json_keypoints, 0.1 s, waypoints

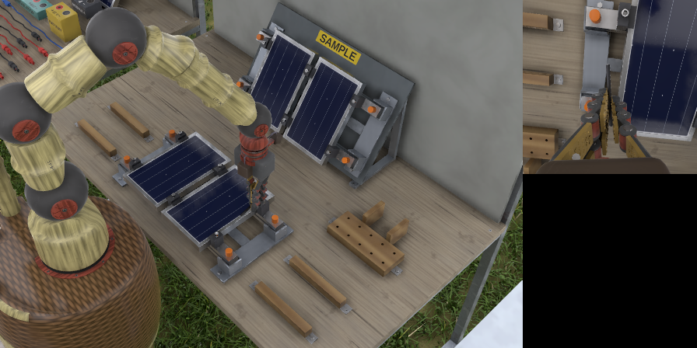R 474 -120 135, 0 -1 -100, -18 98 -1, 3. Base. Camera -280 -1014 1475, 45 52 -73, 75 -66 0
{"arm": {"points": [474.1, -119.3, 255.2, 476.2, -131.4, 135.2, 472.0, -108.5, 135.1]}, "base": [0.0, 0.0, 0.000]}

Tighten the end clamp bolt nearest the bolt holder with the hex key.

{"arm": {"points": [474.5, -113.6, 255.7, 473.3, -123.3, 135.7, 473.6, -103.3, 135.7]}, "base": [0.0, -0.6, 0.000]}
